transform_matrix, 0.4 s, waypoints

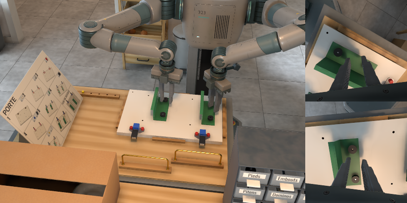R 460 -186 876, 0 0 -100, 23 97 0, 30. L 483 26 875, 0 0 -100, 80 60 -1, 30. Base. Camera 1725 -68 1935, -76 -11 -65, -13 99 -1
right matrix: -0.972 0.234 0.001 0.460 0.234 0.972 0.000 -0.186 -0.001 0.000 -1.000 0.876; gripper: 0.030
left matrix: -0.604 0.797 -0.005 0.483 0.797 0.604 -0.005 0.026 -0.001 -0.007 -1.000 0.875; gripper: 0.030
base: 0.000 0.000 0.000

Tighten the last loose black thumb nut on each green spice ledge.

right matrix: -0.675 -0.738 0.005 0.435 -0.738 0.675 -0.004 -0.189 -0.001 -0.006 -1.000 0.875
left matrix: -0.987 -0.160 0.001 0.508 -0.160 0.987 -0.001 0.023 -0.001 -0.001 -1.000 0.875
